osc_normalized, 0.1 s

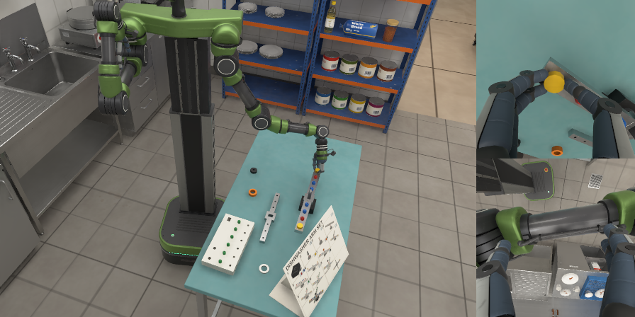R 253 -201 1659, 0 0 -100, 100 0 0, 126, tips 0 -75 146, 12 74 147, -12 74 147. L 94 755 947, -1 0 -100, 96 26 -1, 20, tips 0 19 144, 12 -18 146, -12 -18 146. Base. Camera 1689 403 2451, -73 -5 -68, -9 100 3

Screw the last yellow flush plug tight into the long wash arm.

[0.001, 0.002, 0.000, 0.000, 0.000, 0.000, -1.00, 0.000, 0.000, 0.000, 0.000, 0.000, 0.000, 0.000, 0.000, 0.000, 0.000, 0.000, 0.000, -0.002, 0.003, -0.330, 0.93, 0.000, 0.000, 0.000, 0.000, 0.000, 0.000, 0.000, 0.000, 0.000, 0.000, 0.000, 0.000]
